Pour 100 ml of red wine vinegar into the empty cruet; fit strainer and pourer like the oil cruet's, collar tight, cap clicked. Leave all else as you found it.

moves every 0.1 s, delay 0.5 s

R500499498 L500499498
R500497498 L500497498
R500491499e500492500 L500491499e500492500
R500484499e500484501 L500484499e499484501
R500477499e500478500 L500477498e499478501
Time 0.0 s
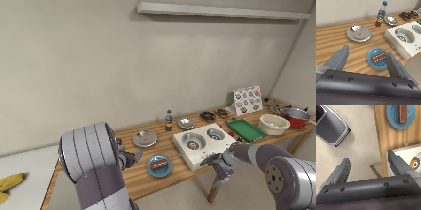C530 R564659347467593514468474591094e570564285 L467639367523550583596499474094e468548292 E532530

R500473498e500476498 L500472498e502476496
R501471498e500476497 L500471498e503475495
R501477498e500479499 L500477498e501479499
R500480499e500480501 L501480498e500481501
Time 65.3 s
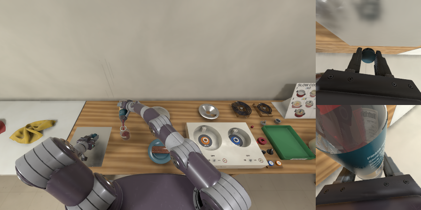C549 R431683411438557554426435483061e503623326 L387710360505560580402489515034e411614292 E500549

hold
hold
hold
hold
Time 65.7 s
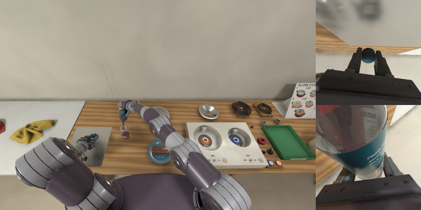C549 R431683411438557554426435483061e503623326 L387709360505560580402489515034e411614292 E500549

R498496496502497497500
R494493494505495495500
R496494495504496496500
hold
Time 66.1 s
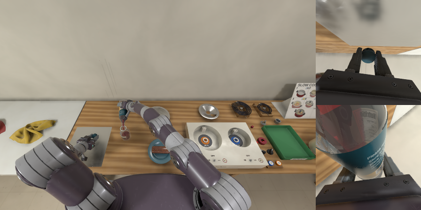C549 R431683411438557554426435483061e503623326 L387710360505560580402489515034e411614292 E500549

hold
hold
hold
hold
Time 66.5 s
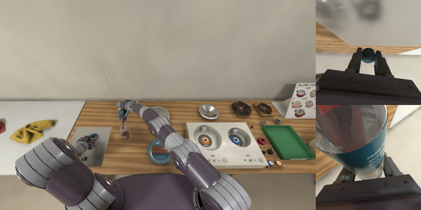C549 R429682410438558554424440476061e502623326 L387710360505560580402489515034e411614292 E500549

R502498497
hold
hold
hold
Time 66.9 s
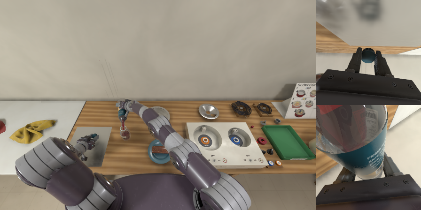C549 R429682410438558554423440476061e502623326 L387709360505560580402489515034e411614292 E500549

hold
hold
hold
R504500498499501501500
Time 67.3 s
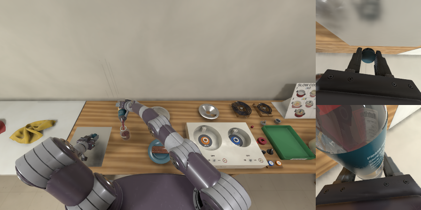C549 R429682410438558554423440476061e502623326 L387710360505560580402489515034e411614292 E500549

R514507501493507507500
R523516503486514513500
R527520503483516515500
R525520500484515514500
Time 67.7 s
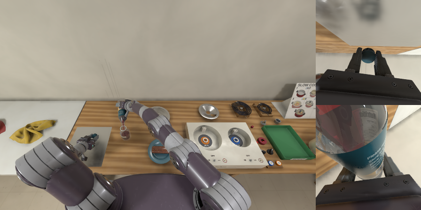C549 R429682410438558554423440476061e502623326 L387709360505560580402489515034e411614292 E500549

R521516497486513512500
R516512496489511510500
R510505496493506506500
hold
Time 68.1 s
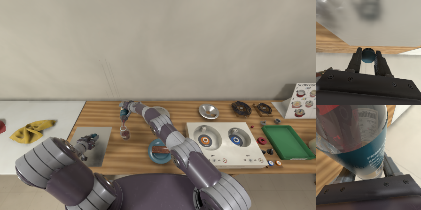C549 R436688412438557554432427499061e505623328 L387709360505560580402489515034e411614292 E500549

hold
hold
hold
hold
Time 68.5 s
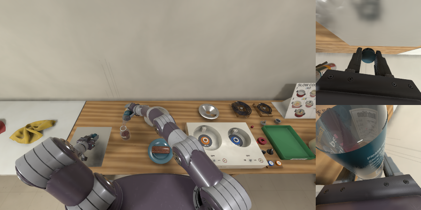C549 R442694412438557554444420521061e508624329 L387709360505560580402489515034e411614292 E500549

R501498498
hold
hold
R501499498
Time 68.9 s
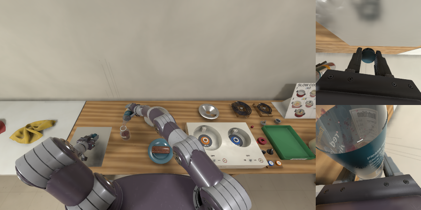C549 R443694412438558553444420521061e508623329 L387710360505560580402489515034e411614292 E500549

hold
hold
hold
hold
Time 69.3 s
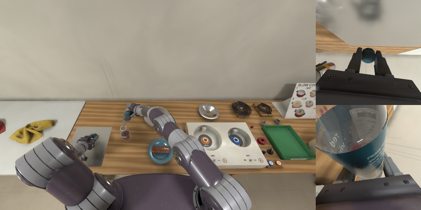C549 R442694412438558553444420521061e508624329 L387709360505560580402489515034e411614292 E500549

hold
hold
hold
hold
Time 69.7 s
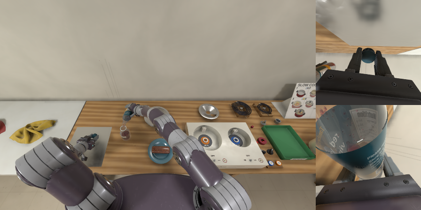C549 R442694412438558553444420521061e508624329 L387709360505560580402489515034e411614292 E500549

hold
hold
hold
hold
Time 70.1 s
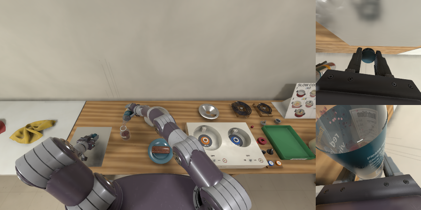C549 R442694412438558553444420521061e508624329 L387709360505560580402489515034e411614292 E500549

hold
hold
hold
hold
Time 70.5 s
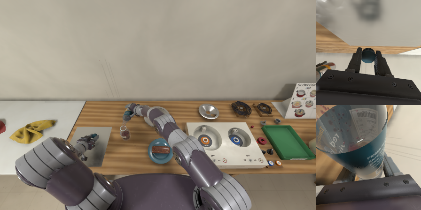C549 R442694412438558553444420521061e508624329 L387709360505560580402489515034e411614292 E500549

hold
hold
hold
hold
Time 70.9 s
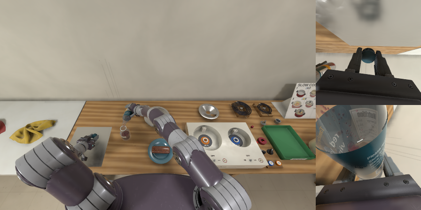C549 R442694412438558553444420521061e508624329 L387709360505560580402489515034e411614292 E500549

hold
hold
hold
hold
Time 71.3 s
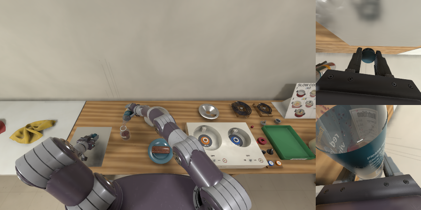C549 R442694412438558553444420521061e508624329 L387709360505560580402489515034e411614292 E500549

hold
hold
hold
hold
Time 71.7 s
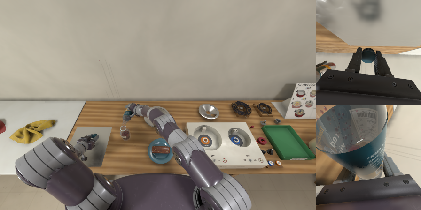C549 R442694412438558553444420521061e508624329 L387709360505560580402489515034e411614292 E500549

hold
hold
hold
hold
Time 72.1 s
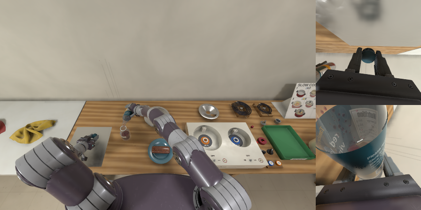C549 R442694412438558553444420521061e508624329 L387709360505560580402489515034e411614292 E500549

hold
hold
hold
hold
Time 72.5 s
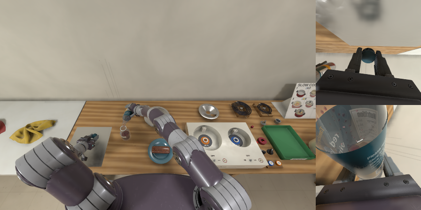C549 R442694412438558553444420521061e508624329 L387709360505560580402489515034e411614292 E500549

hold
R501494498 L502498499500501500500
R502490497500501501500 L504497498500502500500
R504488495498502502500 L506495498500504500500
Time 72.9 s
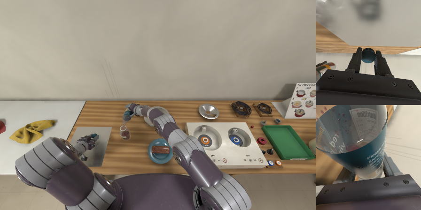C549 R442694412438558553444420521061e508624329 L387709360505560580402489515034e411614292 E500549

R507489492495504504500 L507494498500505500500
R510493488492506507500e502476502 L508493498500506500500
R513498485490508509500e502478504 L509493498500507500500e498498501
R514501485489509510500 L510494498500507500500
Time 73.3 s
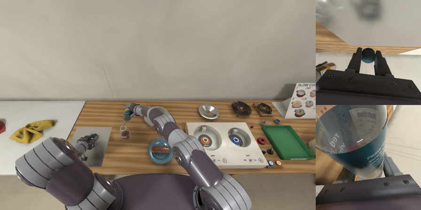C549 R442692411438557554445420522061e508622329 L388709359506561579402489516034e411614292 E500549

R514503484488510511500 L509494497500506500500
R514504483488510511500 L509494497500506500500
R514502484488509510500 L508493498500506500500
R514502485488509510500 L506495499500504500500
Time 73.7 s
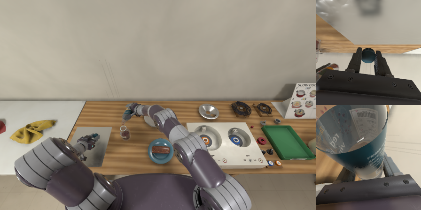C549 R446691408437557553454418534061e508614330 L391708359513561578404489524034e410613292 E500549

R514503485488510510500 L505497499500503500500
R514504484487510511500 L503498499
R514503484487509511500
R514503484487509510500
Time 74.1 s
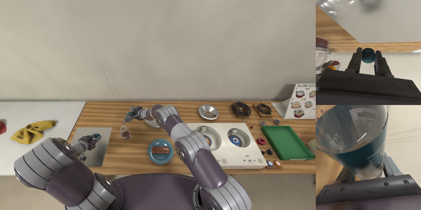C549 R451693402436556552474420554061e510609331 L394707358520561577406489533034e410612292 E500549

R514502485488510510500
R514504485488510510500
R514503485488510511500
R514504485487509510500
